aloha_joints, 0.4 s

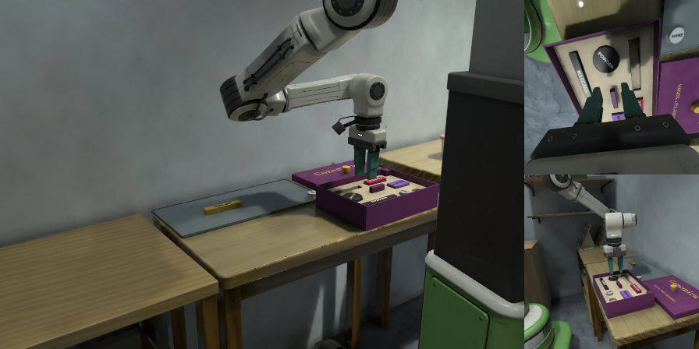R joints -35 56 107 119 -53 -94 -10, 574 -186 111, 0 0 -100, 98 21 0, 35. Torso joints 483. Base. Camera -523 523 535, 89 -33 -31, -36 -93 -2
[-0.615, 0.982, 1.862, 2.083, -0.927, -1.634, -0.172, 0.37, 0.483, 0.000, 0.000, 0.000]

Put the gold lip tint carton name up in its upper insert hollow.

[-0.883, 1.105, 1.952, 2.090, -0.981, -1.512, 0.053, 0.37, 0.483, 0.000, 0.000, 0.000]
